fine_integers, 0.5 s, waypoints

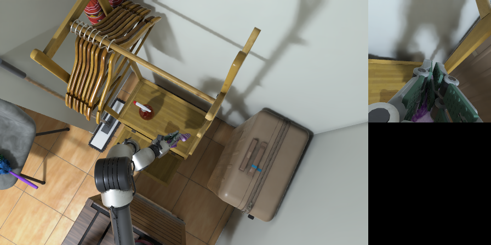R 817 59 728, 76 -31 -57, -32 -94 9, 5. Camera 704 -40 2202, 13 7 -99, 49 -87 1
81704,5867,72783,25736,-3686,13158,522

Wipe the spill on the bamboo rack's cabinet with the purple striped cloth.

85345,8396,60908,25946,-3180,13247,466
